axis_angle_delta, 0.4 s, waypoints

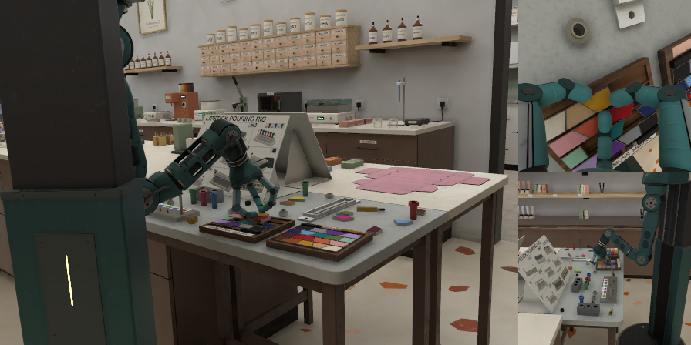R 261 -312 25, -16 -41 -90, -97 -12 22, 28, tips 0 -26 136, 14 8 132, -21 12 136. Base. Camera -947 -469 362, 97 13 -18, 13 -99 -5

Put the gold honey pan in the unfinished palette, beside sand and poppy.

position: 0.0 0.0 0.0; rotation: -0.82 -0.56 -0.10 0.1; gripper: 3.5; thumb: 0.0 -0.1 0.0; index: 0.2 0.2 0.0; middle: -0.6 0.3 0.1
base: 0.0 0.0 0.0
